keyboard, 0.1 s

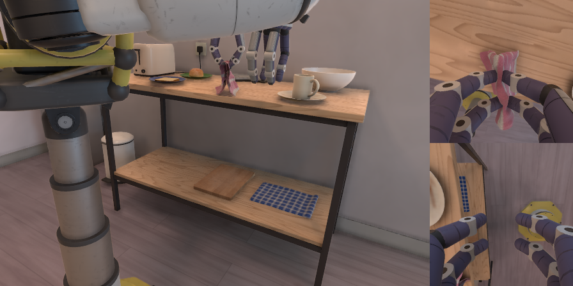R 183 120 969, 0 100 0, -49 0 -87, 56, tips 30 -41 235, 29 41 234, -29 41 235, -29 -41 234. L 56 111 1287, 1 100 -1, 97 -1 -25, 0, tips 29 9 234, 29 -17 234, -29 -4 232, -29 21 233. Camera 1140, 1 36 93, 100 -3 0

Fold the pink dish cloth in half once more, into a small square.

L> a11 r4 s6 q4
